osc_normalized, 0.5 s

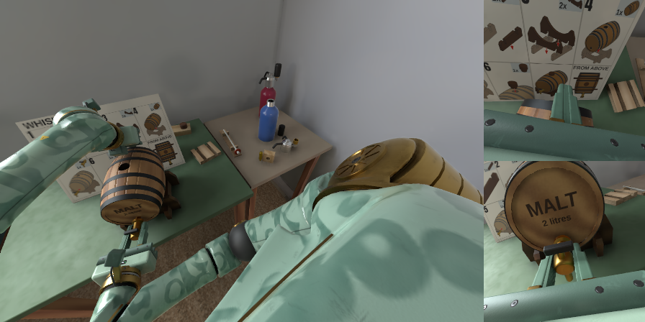R 476 6 850, 83 -50 -26, -52 -85 -2, 25. L 686 -121 964, 60 -34 -73, -51 -86 -2, 0. Base. Head -48 47. Camera 145 -60 1311, 46 -51 -73, -75 -66 0

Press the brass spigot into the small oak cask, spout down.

[0.034, -0.019, -0.004, 0.000, 0.000, 0.000, 0.73, -0.016, 0.009, -0.016, 0.000, 0.000, 0.000, 1.00, 0.000, 0.000, 0.000, 0.000, 0.000]
